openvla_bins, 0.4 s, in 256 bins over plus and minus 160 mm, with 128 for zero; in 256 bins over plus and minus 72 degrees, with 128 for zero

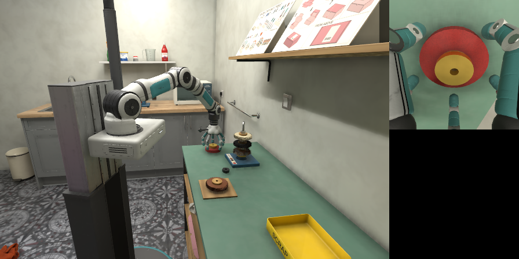R 130 108 1477, 0 95 31, 61 -24 75, 121, tips 0 -69 147, 65 -21 147, 40 55 147, -40 55 147, -65 -21 147. Base. Camera 1413, 0 -95 -30

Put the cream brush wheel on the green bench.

138 58 94 128 134 130 197 128 128 128 128 128 128 128 128 128 128 128 128 128 128 128 128 128 128
